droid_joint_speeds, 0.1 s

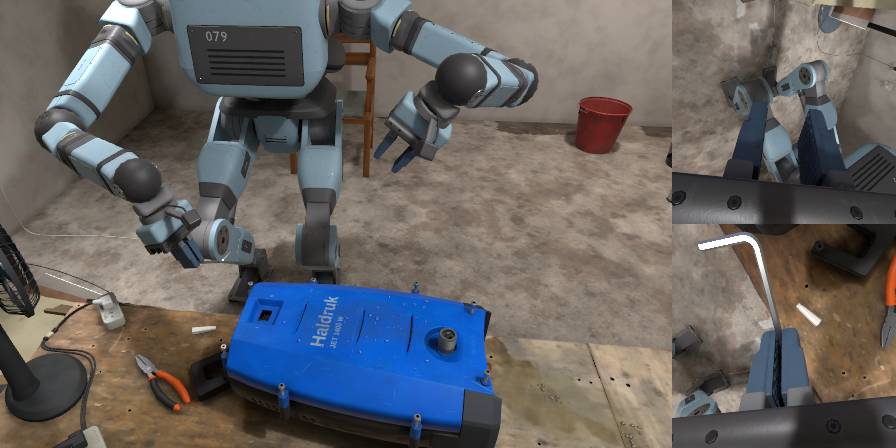R joints 62 13 -66 74 -110 75 -17, 682 20 175, 7 40 -91, 94 -34 -8, 3. L joints 60 58 -47 94 -71 95 -156, 588 376 359, -10 -57 -82, -14 -80 58, 28. Torso joints 150. Camera 1342 374 742, -81 -10 -57, -12 99 -1

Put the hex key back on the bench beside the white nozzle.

[0.15, -0.27, -0.35, -0.83, -0.17, 0.30, -0.06, 1.00, 0.00, 0.01, 0.00, 0.00, 0.00, 0.00, -0.01, 0.70, 0.000]
